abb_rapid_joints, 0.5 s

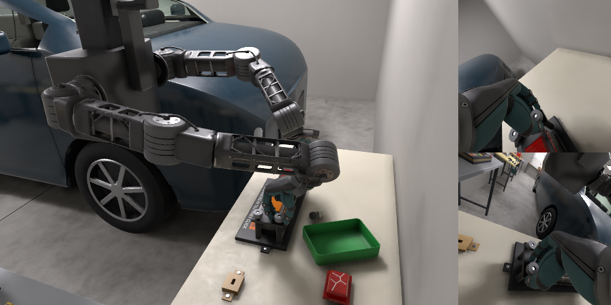R joints 84 11 -96 31 118 -108 -137, 598 -168 960, 0 1 -100, -93 38 0, 25, tips 15 24 125, 24 66 126, 7 62 125, -10 40 66. L joints 92 14 -108 72 74 -103 141, 601 131 963, 0 0 -100, -11 -99 0, 22, tips 15 -27 124, 24 -64 125, 6 -64 126, -10 -40 66. Torso joints 376. Base. Camera 770 -866 1517, -36 82 -45, 93 37 -6
T_ROB_R: MoveAbsJ [83.5,11.4,-96.0,30.6,118.3,-108.2,-136.6], vmax, fine, tool0;
T_ROB_R: g_MoveTo 25.1;
T_ROB_R: Set_thumb [14.6,23.8,124.5];
T_ROB_R: Set_index [24.2,65.6,125.5];
T_ROB_R: Set_middle [6.7,62.2,125.5];
T_ROB_R: Set_ring [-9.9,40.0,65.7];
T_ROB_L: MoveAbsJ [91.7,13.6,-107.6,71.6,74.0,-103.2,140.8], vmax, fine, tool0;
T_ROB_L: g_MoveTo 21.6;
T_ROB_L: Set_thumb [15.0,-27.0,124.5];
T_ROB_L: Set_index [24.0,-63.6,125.2];
T_ROB_L: Set_middle [5.9,-63.5,125.8];
T_ROB_L: Set_ring [-9.8,-39.9,65.6];
Set_torso [375.5];
Set_base [0.0,0.0,0.0];

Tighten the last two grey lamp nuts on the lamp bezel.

T_ROB_R: MoveAbsJ [83.5,25.8,-94.1,50.2,125.6,-89.3,-106.0], vmax, fine, tool0;
T_ROB_R: g_MoveTo 16.4;
T_ROB_R: Set_thumb [15.7,28.5,123.5];
T_ROB_R: Set_index [23.7,59.0,124.8];
T_ROB_R: Set_middle [6.1,57.0,124.2];
T_ROB_R: Set_ring [-9.9,40.0,65.8];
T_ROB_L: MoveAbsJ [96.5,22.6,-112.1,89.0,63.5,-88.4,121.0], vmax, fine, tool0;
T_ROB_L: g_MoveTo 4.5;
T_ROB_L: Set_thumb [16.1,-38.5,121.5];
T_ROB_L: Set_index [23.4,-57.7,123.8];
T_ROB_L: Set_middle [5.8,-57.1,123.6];
T_ROB_L: Set_ring [-9.8,-39.9,62.6];
Set_torso [373.6];
